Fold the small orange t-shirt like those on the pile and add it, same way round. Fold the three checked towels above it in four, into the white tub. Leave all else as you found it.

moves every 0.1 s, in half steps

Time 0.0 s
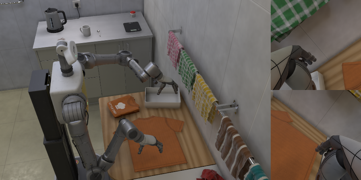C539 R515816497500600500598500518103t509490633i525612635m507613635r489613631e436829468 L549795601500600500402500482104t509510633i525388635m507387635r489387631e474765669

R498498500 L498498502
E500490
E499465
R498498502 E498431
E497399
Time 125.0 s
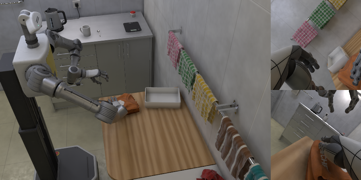C539 R453841606490594533470466589037t530604601i528651610m505666610r481656605e457746504 L435798641552582525416554498045t514480634i525419635m506419635r488418631e373764714

R498438498i501505494
R498438498500502500500
R496444497502506500500i500499500
R501448492504514501500i500499500
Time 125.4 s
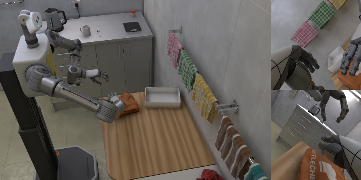C539 R453829606491594534473465590037t530604601i528650610m505666610r481656605e458739499 L435798641552582525416554498045t514480634i525419635m506419635r488418631e373764714

R503452484506520501500i500503496
R509456473506524501500
R513458464506524501500
R519460455506524501500
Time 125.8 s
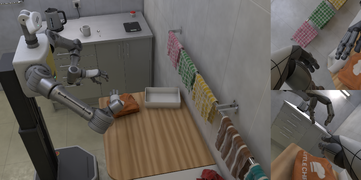C539 R455820600496592538489462592038t530604601i528652609m505666610r481656605e452742484 L435798641552582525416554498045t514480634i525419635m506419635r488418631e373764714

R522462449506524499500
R525466442506524499500
R528468436506524499500
R528474436506524501500
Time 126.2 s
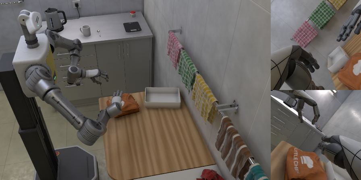C539 R461813589502591542503458591038t530604601i528652609m505666610r481656605e440744468 L435798641552582525416554498045t514480634i525419635m506419635r488418631e373764714

R527480440504520501500
R523488453502516498500
R516492466502512498500
R508496481
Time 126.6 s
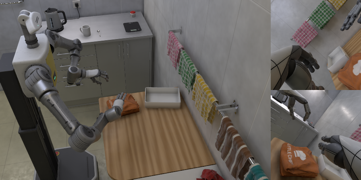C539 R467810579508590543515456589038t530604601i528652609m505666610r481656605e432745459 L435798641552582525416554498045t514480634i525419635m506419635r488418631e373764714

R501496492
R498498500500500500500
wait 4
R496498501
hold
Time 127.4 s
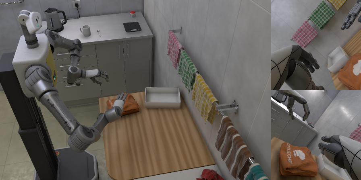C539 R467810578508590543515456589038t530604601i528652609m505666610r481656605e431744459 L435798641552582525416554498045t514480634i525419635m506419635r488418631e373764714

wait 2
Rt500499501i501502497
Rt496484515i500495505m500495505r500499502
Rt489449533i498481516m501482515r502490510
Rt483413533i497474519m501469520r505475519
